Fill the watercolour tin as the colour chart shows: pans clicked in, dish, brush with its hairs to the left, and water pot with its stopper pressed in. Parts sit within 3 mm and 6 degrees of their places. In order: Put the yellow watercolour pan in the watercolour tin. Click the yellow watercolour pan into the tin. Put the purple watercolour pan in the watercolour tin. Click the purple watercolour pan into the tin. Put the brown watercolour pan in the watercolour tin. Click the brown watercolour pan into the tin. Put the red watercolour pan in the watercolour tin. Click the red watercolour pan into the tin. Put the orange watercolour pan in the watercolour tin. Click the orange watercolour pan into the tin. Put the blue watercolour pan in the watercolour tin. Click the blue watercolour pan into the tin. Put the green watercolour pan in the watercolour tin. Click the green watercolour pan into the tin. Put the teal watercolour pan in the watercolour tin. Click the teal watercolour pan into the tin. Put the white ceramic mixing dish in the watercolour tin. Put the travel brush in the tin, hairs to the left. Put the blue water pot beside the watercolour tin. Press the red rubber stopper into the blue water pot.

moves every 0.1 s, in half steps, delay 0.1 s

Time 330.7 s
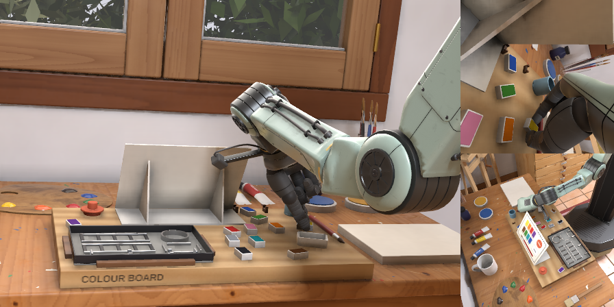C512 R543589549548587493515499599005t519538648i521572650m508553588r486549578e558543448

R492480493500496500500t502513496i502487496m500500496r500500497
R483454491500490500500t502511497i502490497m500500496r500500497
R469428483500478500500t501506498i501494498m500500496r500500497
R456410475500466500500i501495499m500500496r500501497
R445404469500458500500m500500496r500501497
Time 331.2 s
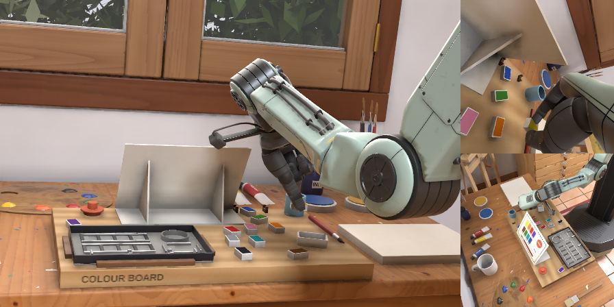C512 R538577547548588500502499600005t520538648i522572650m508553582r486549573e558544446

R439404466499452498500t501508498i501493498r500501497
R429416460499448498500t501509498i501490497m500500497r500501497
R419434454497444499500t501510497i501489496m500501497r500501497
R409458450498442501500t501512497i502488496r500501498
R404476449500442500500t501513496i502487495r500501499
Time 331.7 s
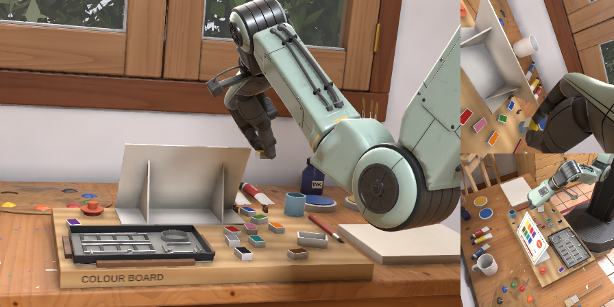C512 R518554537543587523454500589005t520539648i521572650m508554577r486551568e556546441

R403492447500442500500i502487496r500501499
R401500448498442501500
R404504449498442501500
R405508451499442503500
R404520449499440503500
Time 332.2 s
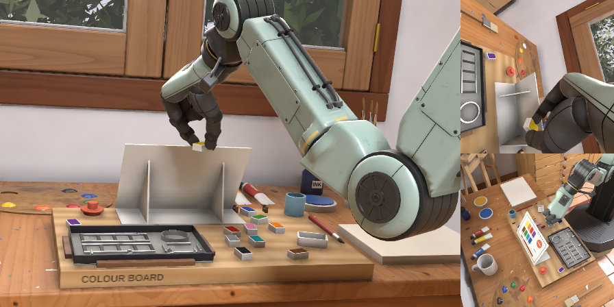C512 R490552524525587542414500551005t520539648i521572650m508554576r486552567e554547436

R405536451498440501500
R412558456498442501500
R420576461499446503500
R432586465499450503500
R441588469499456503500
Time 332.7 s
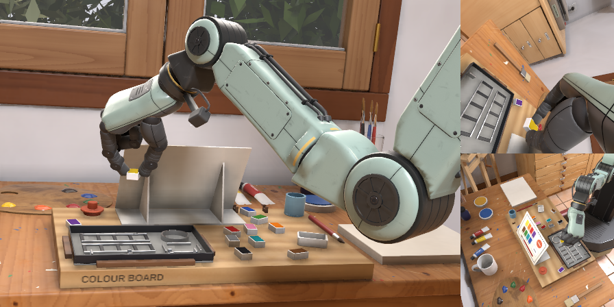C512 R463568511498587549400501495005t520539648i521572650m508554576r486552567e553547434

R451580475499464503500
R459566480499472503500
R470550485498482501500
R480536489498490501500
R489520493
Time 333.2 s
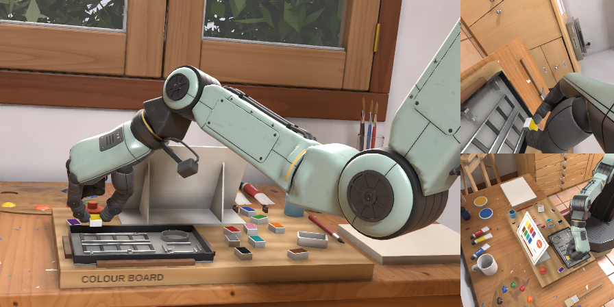C512 R453583507487587547404500473005t520539648i521572650m508554576r486552567e551547435

R496508498t502511497i502489496
Rt501509498i501491497
Rt501504499i501495498
Rt501505499
Ri501496499r500500501
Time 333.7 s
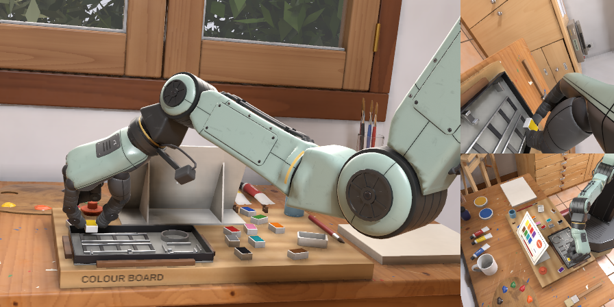C512 R452584506486587547404499472006t520538648i521572650m508554576r486552567e551546435

Rm500500501
R500502500
hold
hold
R499502498i500494499
hold
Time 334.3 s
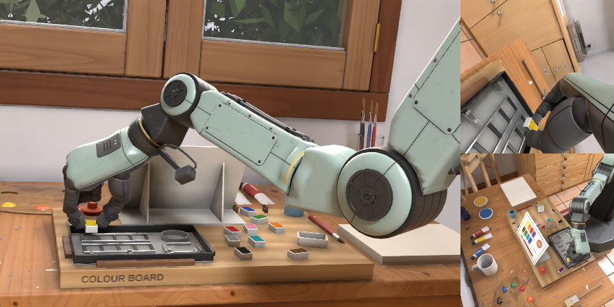C512 R453584506486587546404499472005t520539648i522573650m508554577r486552568e551546435

R498506497
R500510496502502499500t500506499i501493498
R501514495
R500514496502502499500
R499514498t500503499i500497499
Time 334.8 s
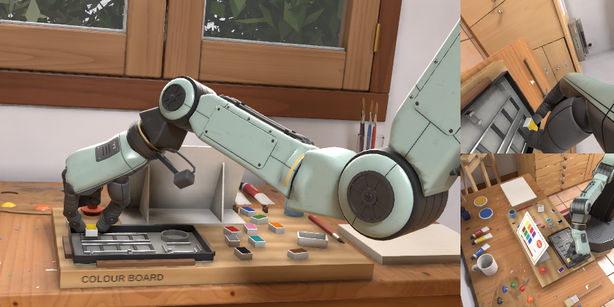C512 R453586506487587547404500473005t520538648i521572650m508554577r486552568e551547434

R499512498t500500499i500501500
hold
Rt500499500i500501500
Ri500501500
R500502500t501499500i500502500
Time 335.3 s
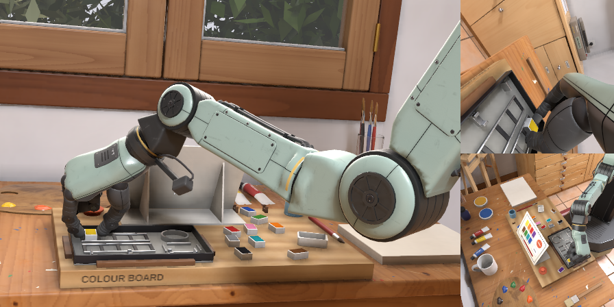C512 R453588506487587548404501473007t520537648i521574650m508554577r486552568e551547434

R500496500t500496500i499504500
R500488500t500496500i499504500
R503482501501500497500i499504500m500498504r500498504
R509480500503500489500t500495501i499505500m500500505r500497507
R514482501505500481500t500497501m500498508r500497508
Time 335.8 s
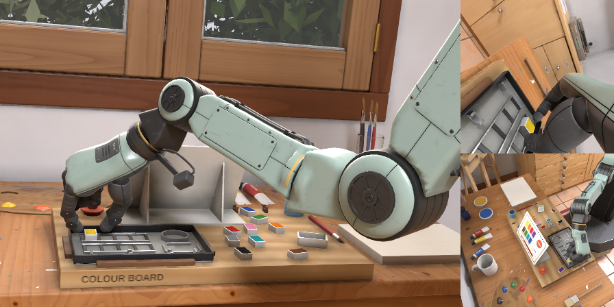C512 R453586506488587548404501473014t519533648i520578650m508554578r486551569e551547434

R519486501507500473500t500498500m500500505r500499507
R518494499507500473500m499501504
R512500500m500500503r500500503
R505502501m500499504
Rm500500504
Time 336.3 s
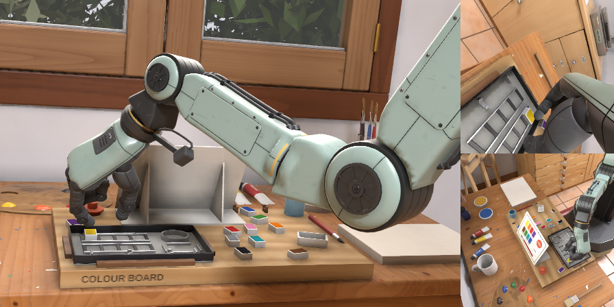C512 R458582507504585552406520474018t519530648i520582650m508553586r486548579e547545435

hold
hold
R499508498
R501512497
R501516497
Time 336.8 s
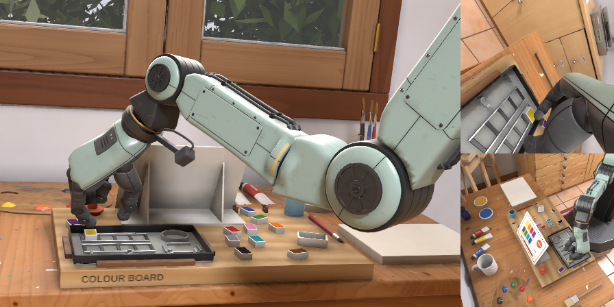C512 R458583507504585552406521474018t519530648i520582650m508553590r486548579e548545435

R499518498
R501522497
R502526499
R504526500i500503500
R504524500
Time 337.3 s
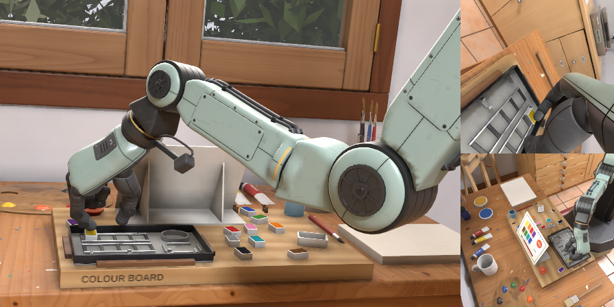C512 R458584507503585553405519474016t519530648i520579649m508553590r486548579e548545435

Ri499504501
Ri499505501
R504520500i499504501
R498504504498498497500t500503500i500501501m500500499
R487486510500492500500t500507499i500497500m500499497r500501497
R471480519503480514500t501510498i501493499m500499496r500500496
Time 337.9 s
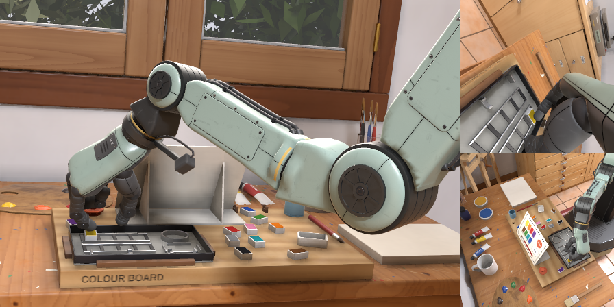C512 R458584507502585552406519473016t519531648i520580649m508553590r486548579e548545435

R463482524504470528500t500498500i500502500m500500501r500500501
R463492524504470528500
R466498524502476524500i499506501
R478502515502486515500t500497501
hold
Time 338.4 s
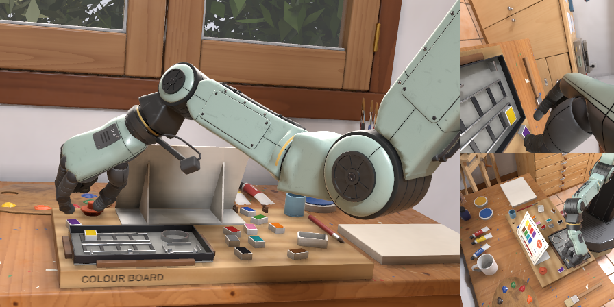C512 R447580514472581552413501451016t519531648i520581650m508553590r486548580e547542442

hold
R499500498
hold
R498506501
R493518508
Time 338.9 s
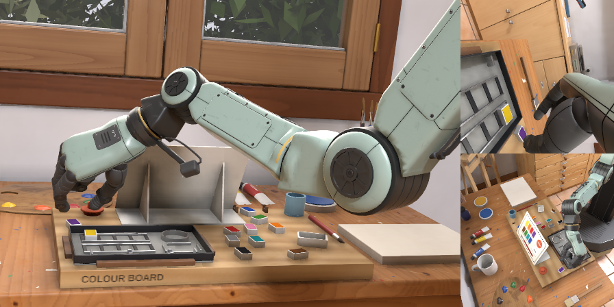C512 R446580514471580552413500451017t519531649i520582650m508553590r486548580e547542442

R488530519
R486534520
R488532516t500503500i500499500
R491522512t500506500i500495500
R495514507t500509500i501492500
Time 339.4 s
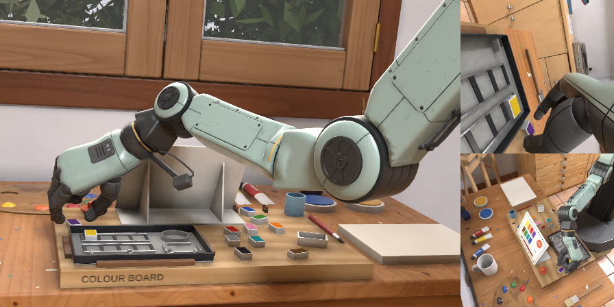C512 R444587518471581552413500451017t520531649i520582650m508553590r486548580e544539445

R498508501t500505500i501490500
R498504501t500505500i501495500
Rt500504500
Rt501506498i501495498m500500499r500500499
Rt501511496i502489496m500499496r500500496
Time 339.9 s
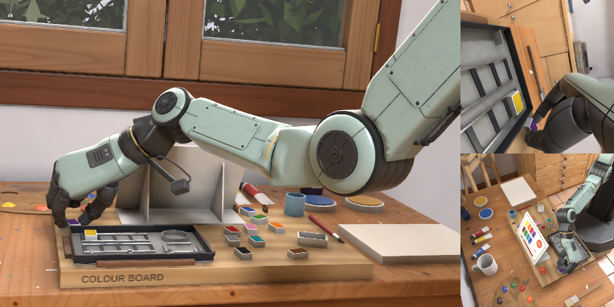C512 R443589520471580552413500451006t520539649i521574650m508553590r486548580e543538447

Rt501514495i502484495
R499500498500500500500m500500496r500500496
R503484498m500500496r500500497
R511466496500504500500t501508498i502490497m500500496r500500497
R534464487500510500500t501505499i501494499m500500496r500501497
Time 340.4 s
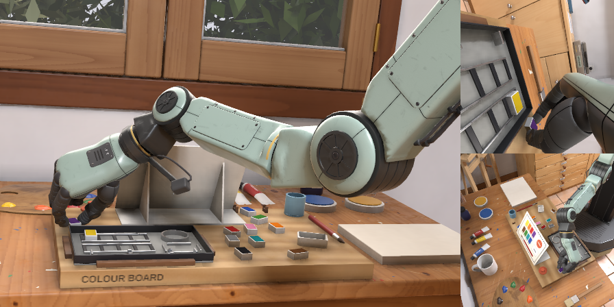C512 R443588520471580552413500451003t519540648i521573650m508553584r486549575e544539446

R559472478500516500500t501506498i501493498m500500496r500501497
R575482473502518499500t501509497i501491497m500500496r500501497
R583494471502520499500t501510497i501489496m500500496r500501497
R576508475500520500500t502512496i502489496m500501497r500501497
R563514480500516500500t502514496i502487496r500501498
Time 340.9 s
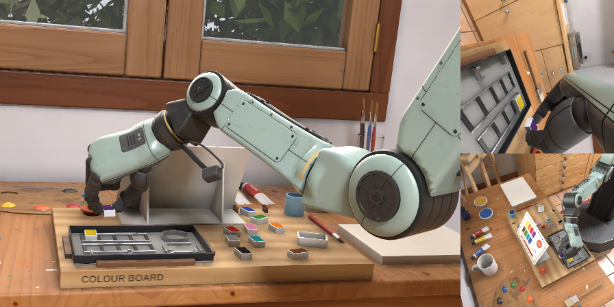C512 R460580514478580556407500464004t520539648i521573650m508553578r486550570e556548435

R544518484502510499500m500501499r500501498
R528524489501506497500r500501499
R513518495t501512497i502488496
Rt501507499i501492498m500500499
R499502498t501505499i501494499
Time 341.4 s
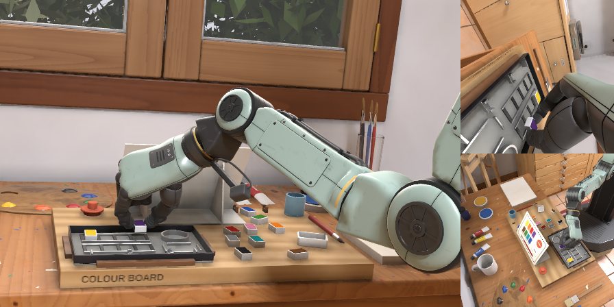C512 R472585511483580557404500472004t520540648i521573650m508554576r486552567e565552427

Rm500500501
Ri501494498m500500501r500500501
R499506498501500502500
R499512498
R501516497501500502500
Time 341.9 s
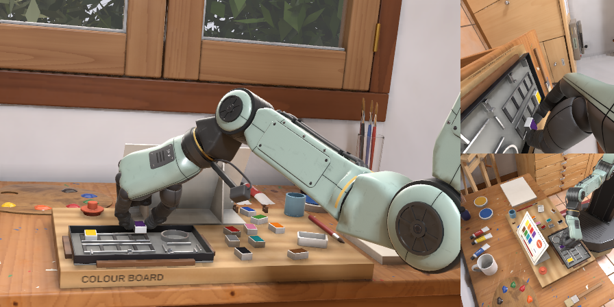C512 R472585511483580558404500472005t520539649i521573650m508554576r486552568e565552426

R501516497t500505499i500495499
R499514498t500502500i500498500
R499510498t500499500i501500500
Ri500501500
Rt500499500
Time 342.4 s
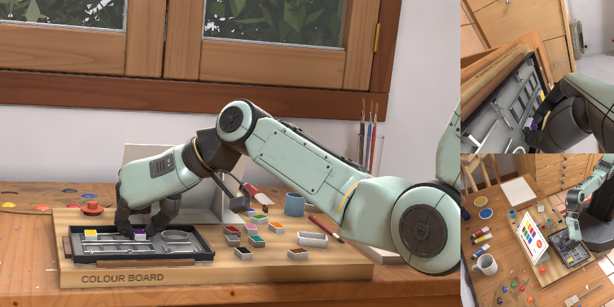C512 R472588511482580558404499472006t520538649i521574650m508554576r486552568e565553426

Ri499501500
R500500500
R500494500t501497500i500504500
R500486500t501500500i500500499
R504480500503500494500t500497500i500503500m500500502r500499503
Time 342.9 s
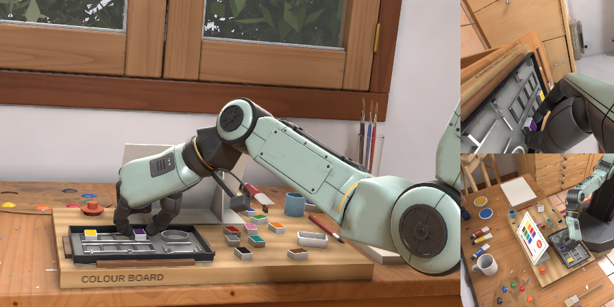C512 R472587511483580558404499472010t520536649i521576650m508554576r486552568e565553426

R510480501505500485500t499494500i499506500m500497505r500498507
R516484500507500475500m500499508r500497508
R521486500508500470500m500500505r500498507
R516494500506500478500i500501500m500500503r500499505
R509502500m499500503
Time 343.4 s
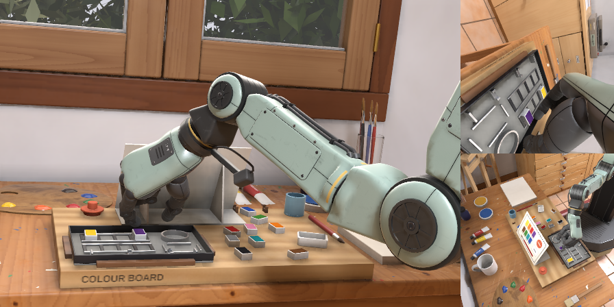C512 R476582512497578563406518472018t519530649i520583650m508552584r486548577e562552427

hold
Rm500500503
R500502500m500500503
hold
Rm500501502
R499506498
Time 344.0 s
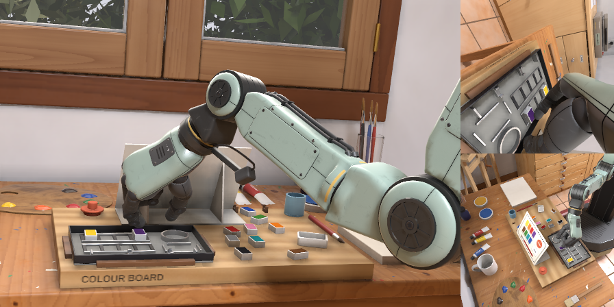C512 R477583512498578563406520472018t519530649i520583650m508552588r486548579e562552427

R499510498
R501516497m500500501
R501518497
R501520497
R502526499
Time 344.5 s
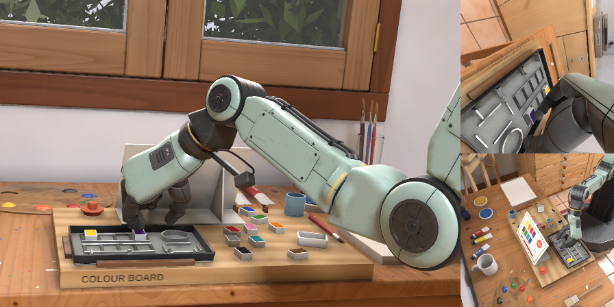C512 R477584512498577563406519472018t519530649i520581650m508552590r486548579e563552427

hold
R504524500
Ri499503501
hold
Rt500499500i499505502
R512508498t500496500i499509501
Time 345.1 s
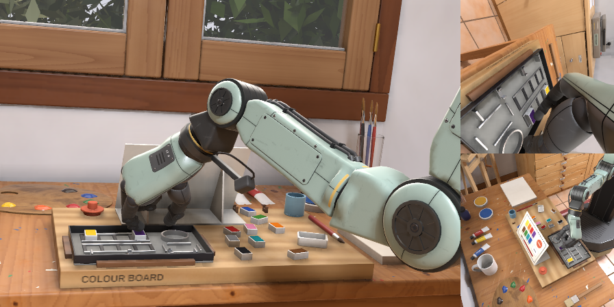C512 R477585512496577563406518472017t519530649i520580649m508552590r486548579e563552427

R526490497i499510501
R553480493496496498500i499508500
R583474487495492503500i500501500
R603484483492490507500i500497500
R610494483492488507500
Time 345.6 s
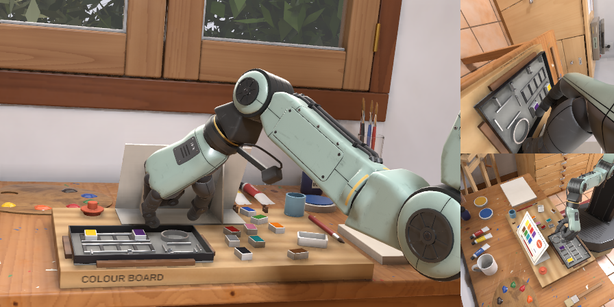C512 R491580510493579561407516468026t519526649i519590651m508552590r486548579e572555422

R611502485491486508500
R610504488491484508500
R609502486490484506500
R607502485490486506500
R594502488491490505500
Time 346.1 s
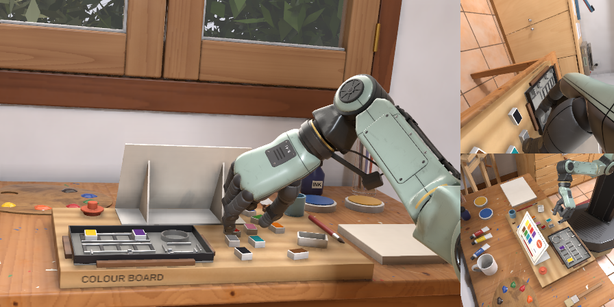C512 R518580506479582553411506455025t519526649i519587651m508552590r486548579e580556416

R580502491492492502500
R564502491494494501500
R551502492496496500500
R529502495
hold
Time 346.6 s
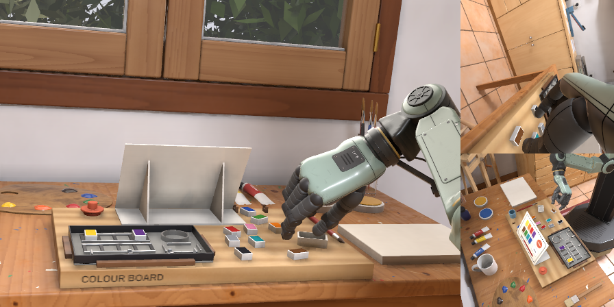C512 R539580503471584546415499448025t519526649i519587651m508552590r486548579e584556415

hold
hold
R495518507
R490536515
R488538519
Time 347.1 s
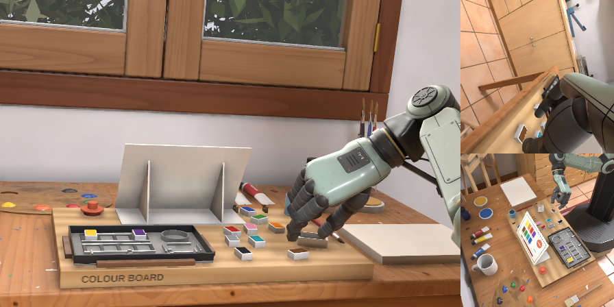C512 R540581504472585545415500448025t519526649i519587651m508552590r486548579e584556415

R488532516t500502500i500495500
R493524508t500506500i501492500
R498516504t500509500i501492500
R498508501i501492500
R497504499t500505500i500494500
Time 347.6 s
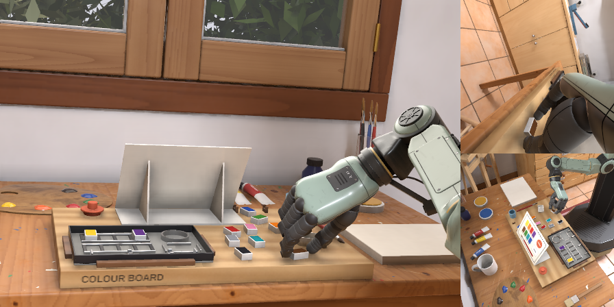C512 R537589508472585545415500448016t519531649i520581651m508552590r486548579e583556417

Rt501502499i501494498
R498506501t501508498i502490497m500500497r500500498
Rt501514496i502485495m500499496r500500496
Rt501516495i502483495
R500500500t501515496m500500496r500500496
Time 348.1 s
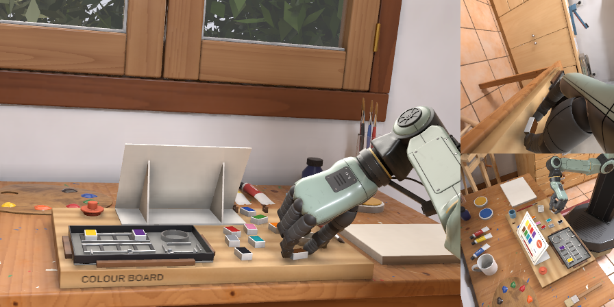C512 R537589508472585545415499448012t519534649i520578650m508552587r486548577e583556418

R495482499501506497500i503483495m500500496r500500497
R484462496499514498500t501512497i502486496m500500496r500501497
R452462488500528500500t501508498i501491498m500500496r500501497
R422474485502540499500t501506499i501492499m500500496r500501497
R416484481502544499500t501508498i501491498m500500496r500501497
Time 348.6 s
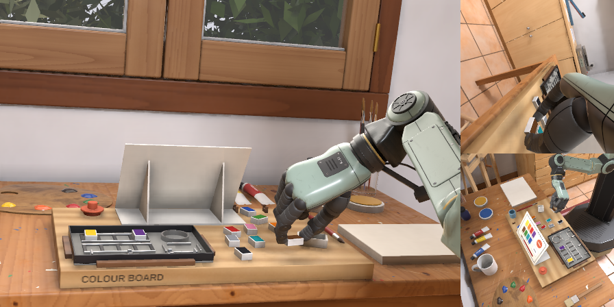C512 R532583507478585548409500458012t519534648i520577650m508552581r486549572e583556415

R421494483501544502500t501510498i502489497m500501497r500501497
R428498486502544503500t501512497i502488496m500501498r500501498
R431500489502544503500t502514496i502487496m500501498r500501498
R434502489502542503500t502516496i502486496m500501498r500501499
R436502488503540501500i502485496
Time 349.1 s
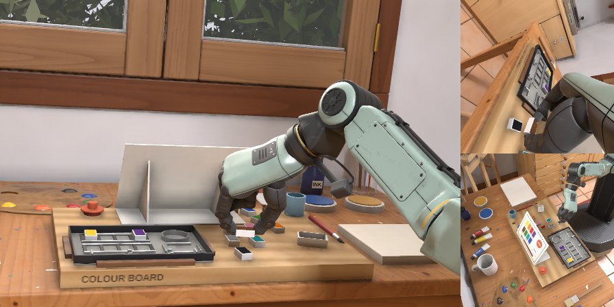C512 R510581504503585552400501505012t519533648i521577650m508553576r486551568e582557407

R437502490503540501500
R437502490501542502500
R437502490501544502500
R432500490503544501500
R428502491501546502500
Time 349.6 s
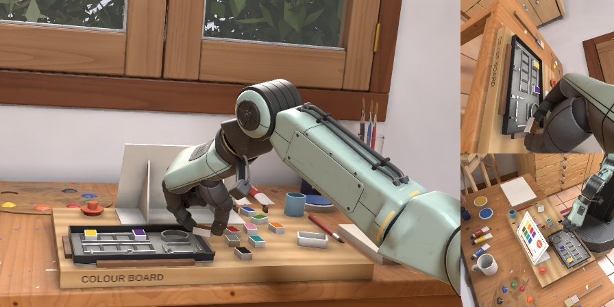C512 R496581501522585548409501541013t519534648i521577650m508554575r486551567e575556412

R421502490500552500500
R418502489500554500500
R421500490501548502500
R426500492501542502500
R431502491500540500500
